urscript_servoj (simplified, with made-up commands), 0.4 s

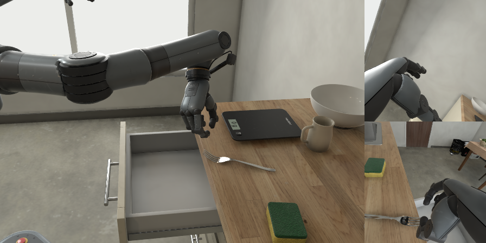R joints 30 96 -31 75 -110 115 -12, 402 -634 994, 14 -37 -92, -99 -8 -11, 13, tips 17 26 108, 26 67 109, 6 44 75, -13 40 67. L joints 40 66 -18 109 -95 35 -113, 583 67 1212, 18 -92 -36, -98 -13 -17, 96, tips 17 13 122, 29 -106 124, 6 -107 125, -18 -107 121. Torso joints 623. Camera -255 -1038 1487, 69 51 -52, 61 -79 2
right: servoj([0.5200, 1.6699, -0.5336, 1.3019, -1.9244, 2.0055, -0.2147])
right: rq_move(221)
right: set_thumb([0.017, 0.026, 0.108])
right: set_index([0.026, 0.067, 0.109])
right: set_middle([0.006, 0.044, 0.075])
right: set_ring([-0.013, 0.040, 0.067])
left: servoj([0.7021, 1.1584, -0.3181, 1.9028, -1.6657, 0.6145, -1.9723])
left: rq_move(0)
left: set_thumb([0.017, 0.013, 0.122])
left: set_index([0.029, -0.106, 0.124])
left: set_middle([0.006, -0.107, 0.125])
left: set_ring([-0.018, -0.107, 0.121])
set_torso([0.623])

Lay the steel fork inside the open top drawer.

right: servoj([1.0582, 1.6384, -1.2417, 1.1012, -1.7633, 1.9941, -0.1859])
right: rq_move(222)
right: set_index([0.026, 0.068, 0.109])
left: servoj([0.6992, 1.1574, -0.3180, 1.9029, -1.6640, 0.6127, -1.9762])
set_torso([0.624])
